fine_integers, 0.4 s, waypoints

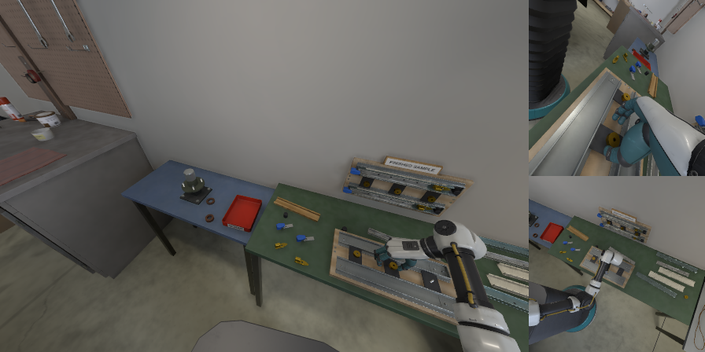R 445 -369 43, 0 0 -100, 19 98 0, 48, tips 14 15 124, 24 77 125, 7 77 125, -10 41 67, -21 39 60. Base. Camera 76 12 698, 75 16 -64, 20 -98 0
44453,-36935,4332,2936,31258,-67,4751,1439,1455,12424,2372,7718,12536,668,7693,12478,-970,4064,6650,-2107,3903,5976,0,0,0

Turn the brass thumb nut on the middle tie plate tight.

44405,-34027,4299,2940,31265,-40,4500,1481,1750,12437,2369,7768,12536,673,7700,12473,-973,4066,6596,-2084,3895,5978,13,12,0
